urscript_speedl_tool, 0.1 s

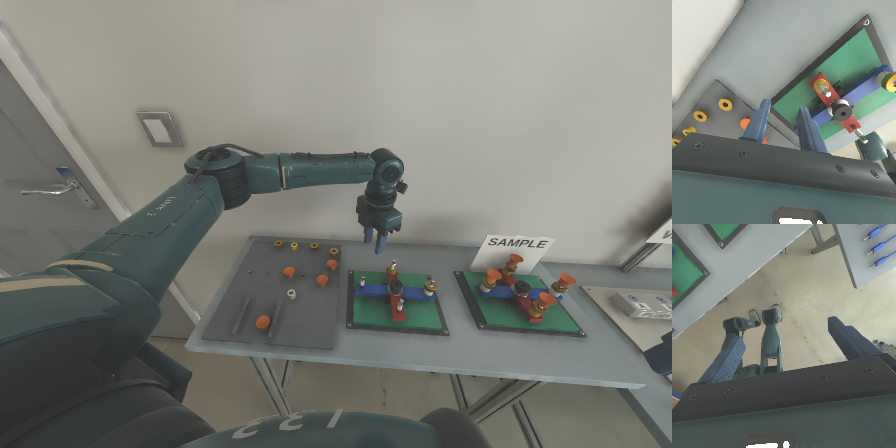R 380 242 70, 0 100 0, 91 0 -42, 110. L 97 390 428, 0 100 1, 50 1 -87, 36. Base. Camera 500, 0 61 80, 100 0 0

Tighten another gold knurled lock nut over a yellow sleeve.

speedl(in_tool([0.000, 0.000, 0.000, 0.00, 0.00, 0.00]), a=5) # right
rq_move(0) # right
speedl(in_tool([-0.050, -0.205, 0.036, 0.04, -0.01, -1.82]), a=5) # left
rq_move(172) # left
set_base([0.000, 0.000, 0.00])
